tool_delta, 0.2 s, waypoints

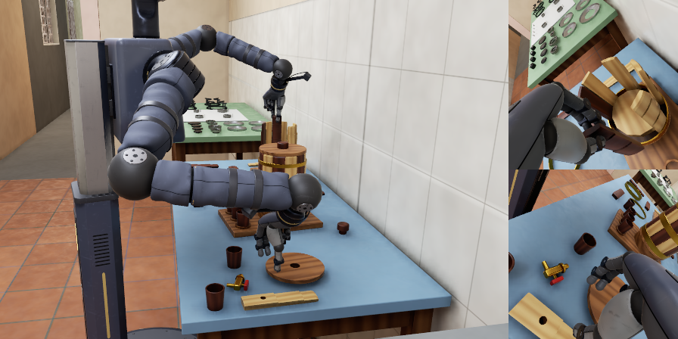R 44 462 916, 1 100 7, -38 -6 92, 54, tips 15 12 124, 24 81 125, 6 81 126, -10 40 66, -22 39 59. L 95 290 1773, -1 100 0, 21 0 -98, 5, tips 14 -37 125, 24 -57 126, 6 -58 125, -10 -42 56, -22 -42 51. Base. Camera 559, 0 27 96, 100 -2 0

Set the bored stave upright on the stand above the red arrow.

R525482522504515512499t500500500i500499500m500500500r500500500l500500500 L520489513501501498495t505478491i497514494m500509496r500500500l501500500 B500500500
